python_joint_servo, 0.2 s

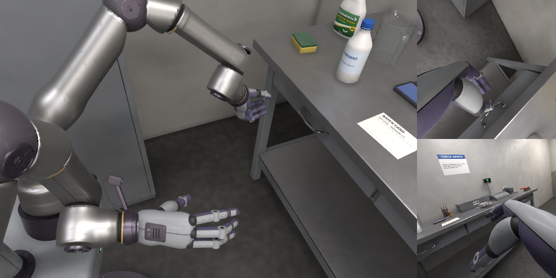R joints -62 49 138 58 -81 40, 403 70 215, 66 57 -49, 75 -57 34, 106, tips 16 -12 136, 28 115 137, 5 116 138, -18 116 134. L joints 18 34 92 101 -30 55, 592 489 143, 87 41 -29, 38 -17 91, 24, tips 17 -32 137, 24 -72 137, 6 -73 138, -14 -74 134. Camera 394 -264 802, 2 67 -74, 100 -3 0
right.servo_j([-1.076, 0.848, 2.410, 1.019, -1.410, 0.700])
right.gripper.move(0.106)
right.move_thumb(0.016, -0.012, 0.136)
right.move_index(0.028, 0.115, 0.137)
right.move_middle(0.005, 0.116, 0.138)
right.move_ring(-0.018, 0.116, 0.134)
left.servo_j([0.308, 0.590, 1.606, 1.765, -0.528, 0.958])
left.gripper.move(0.024)
left.move_thumb(0.017, -0.032, 0.137)
left.move_index(0.024, -0.072, 0.137)
left.move_middle(0.006, -0.073, 0.138)
left.move_ring(-0.014, -0.074, 0.134)

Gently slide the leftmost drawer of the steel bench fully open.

right.servo_j([-1.075, 0.848, 2.410, 1.017, -1.409, 0.700])
left.servo_j([0.314, 0.705, 1.487, 1.836, -0.458, 0.981])
left.gripper.move(0.028)
left.move_thumb(0.016, -0.029, 0.137)
left.move_index(0.025, -0.074, 0.138)
left.move_middle(0.005, -0.073, 0.138)
